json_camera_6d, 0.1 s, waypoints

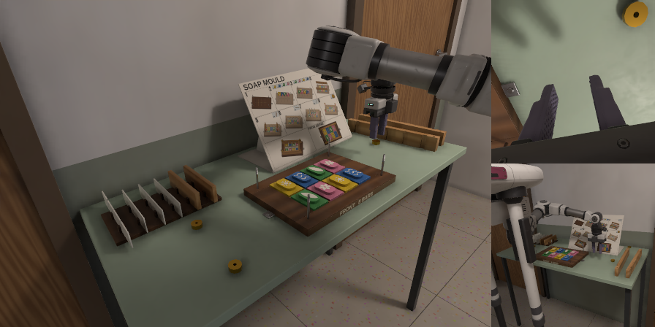R 431 -100 972, 8 90 43, 80 -32 52, 36. Base. Camera 445, -7 -90 -44
{"arm": {"position": [0.431, -0.100, 0.972], "rotation": [-0.601, -0.306, 0.739, 0.796, -0.317, 0.516], "gripper": 0.036}, "base": [0.000, 0.000, 0.000]}

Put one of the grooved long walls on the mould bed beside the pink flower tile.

{"arm": {"position": [0.453, -0.112, 0.995], "rotation": [-0.600, -0.318, 0.734, 0.797, -0.318, 0.514], "gripper": 0.036}, "base": [0.000, 0.000, 0.000]}
